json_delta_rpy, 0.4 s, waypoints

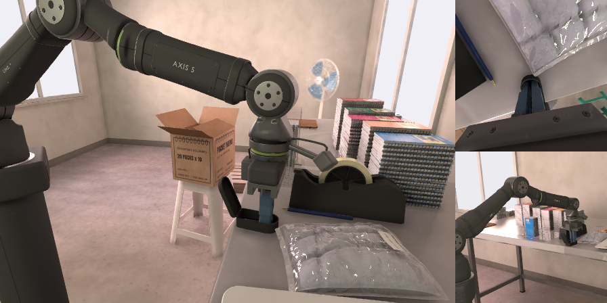R 632 445 16, 0 0 -100, 61 -79 0, 5. Camera 933 161 275, -79 53 -30, 55 83 0

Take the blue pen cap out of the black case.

{"arm": {"position": {"x": 0.2, "y": -0.3, "z": 7.4}, "grip": 0.00}}
